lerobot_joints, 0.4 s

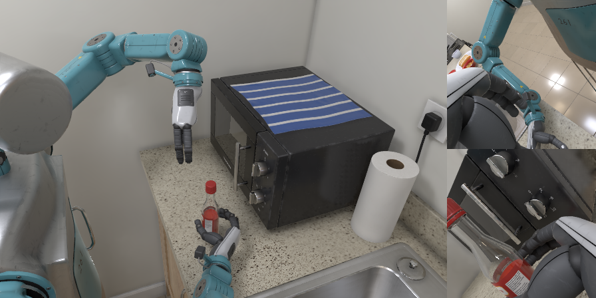R joints 76 24 -117 96 -74 -34 -127, 442 100 979, -16 98 -7, 99 16 0, 56, tips 15 11 124, 20 82 125, 4 82 126. L joints 116 47 -87 104 135 -78 -46, 383 126 1202, 0 0 -100, 28 96 0, 60, tips 15 -9 124, 21 -84 126, 4 -84 125. Torso joints 343. Camera 210 -517 1672, 32 75 -58, 93 -37 3
{"right_j1.pos": 75.5, "right_j2.pos": 23.8, "right_j3.pos": -116.7, "right_j4.pos": 96.1, "right_j5.pos": -74.3, "right_j6.pos": -34.2, "right_j7.pos": -127.4, "right_grip.pos": 58, "right_thumb_x.pos": 14.7, "right_thumb_y.pos": 11.0, "right_thumb_z.pos": 124.3, "right_index_x.pos": 20.3, "right_index_y.pos": 82.0, "right_index_z.pos": 125.4, "right_middle_x.pos": 3.8, "right_middle_y.pos": 82.0, "right_middle_z.pos": 125.7, "left_j1.pos": 115.8, "left_j2.pos": 46.6, "left_j3.pos": -86.7, "left_j4.pos": 103.8, "left_j5.pos": 134.7, "left_j6.pos": -77.9, "left_j7.pos": -45.9, "left_grip.pos": 63, "left_thumb_x.pos": 15.2, "left_thumb_y.pos": -9.1, "left_thumb_z.pos": 124.3, "left_index_x.pos": 21.5, "left_index_y.pos": -84.5, "left_index_z.pos": 125.7, "left_middle_x.pos": 4.3, "left_middle_y.pos": -84.3, "left_middle_z.pos": 125.3, "t1.pos": 342.9}

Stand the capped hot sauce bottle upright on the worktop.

{"right_j1.pos": 75.7, "right_j2.pos": 25.3, "right_j3.pos": -116.9, "right_j4.pos": 96.6, "right_j5.pos": -76.2, "right_j6.pos": -34.1, "right_j7.pos": -125.7, "right_grip.pos": 78, "right_thumb_x.pos": 15.1, "right_thumb_y.pos": 2.2, "right_thumb_z.pos": 124.3, "right_index_x.pos": 20.8, "right_index_y.pos": 92.1, "right_index_z.pos": 125.4, "right_middle_x.pos": 3.8, "right_middle_y.pos": 92.3, "right_middle_z.pos": 125.7, "left_j1.pos": 115.8, "left_j2.pos": 46.6, "left_j3.pos": -86.7, "left_j4.pos": 103.8, "left_j5.pos": 134.7, "left_j6.pos": -77.9, "left_j7.pos": -45.9, "left_grip.pos": 63, "left_thumb_x.pos": 15.3, "left_thumb_y.pos": -8.9, "left_thumb_z.pos": 124.3, "left_index_x.pos": 21.4, "left_index_y.pos": -84.7, "left_index_z.pos": 125.7, "left_middle_x.pos": 4.4, "left_middle_y.pos": -84.8, "left_middle_z.pos": 125.4, "t1.pos": 342.9}
